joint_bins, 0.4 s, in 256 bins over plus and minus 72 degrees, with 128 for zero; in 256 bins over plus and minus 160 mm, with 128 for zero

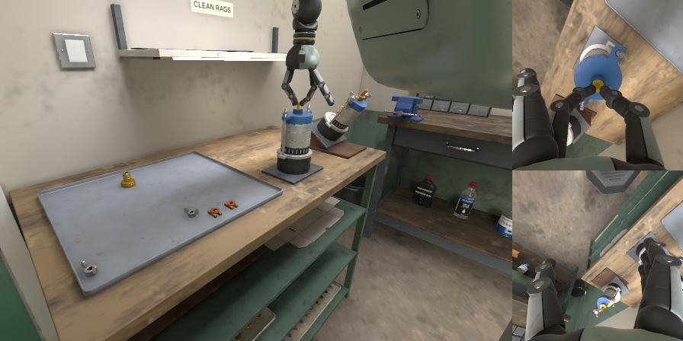R joints 141 36 -123 121 -69 34 79, 449 -185 362, 0 0 -100, 0 100 0, 126, tips 0 -75 145, 23 74 147, 0 74 147, -23 74 147. L joints 110 9 -120 73 -70 27 47, 618 79 232, -1 0 -100, 28 96 0, 4, tips 0 12 145, 23 -91 139, 0 -10 147, -23 -91 139. Torso joints 832. Base. Camera -153 219 343, 92 -2 -40, -2 -100 2

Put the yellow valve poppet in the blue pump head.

128 128 128 128 128 128 128 255 128 128 128 128 128 128 128 128 128 128 128 128 127 128 128 127 129 127 128 0 128 128 128 128 128 128 128 128 128 128 128 128 128 128 128 128
